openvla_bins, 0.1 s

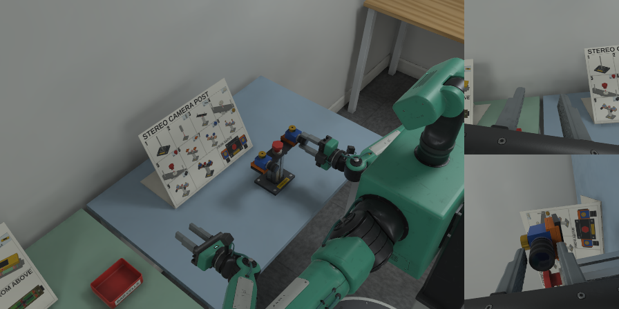R 252 -48 1823, -76 -46 46, -3 73 68, 40. L -126 215 1434, -76 -46 46, 63 -33 70, 44. Base. Camera 1444, 0 -70 -71

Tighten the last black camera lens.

128 128 128 160 147 109 93 128 128 128 128 128 128 102 128 128 128
